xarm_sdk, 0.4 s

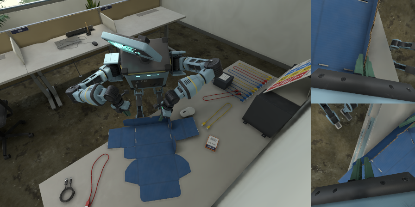R 457 -146 110, -2 28 -96, 40 88 25, 8. L 473 63 46, 3 -35 -93, -100 -3 -2, 3. Base. Camera 1103 3 912, -67 3 -74, 9 99 -4
right.set_servo_cartesian([457.0, -146.5, 109.6, 165.6, -7.6, 157.4])
right.set_gripper_position(65)
left.set_servo_cartesian([472.9, 62.8, 46.5, -178.6, -20.8, -88.6])
left.set_gripper_position(20)
base.move(0.0, 0.0, 0.0)

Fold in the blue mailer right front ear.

right.set_servo_cartesian([451.2, -170.6, 82.3, 165.6, -0.5, 181.2])
right.set_gripper_position(3)
left.set_servo_cartesian([472.9, 62.6, 46.4, -178.6, -20.9, -88.7])
left.set_gripper_position(1)
base.move(0.0, -0.1, 0.0)
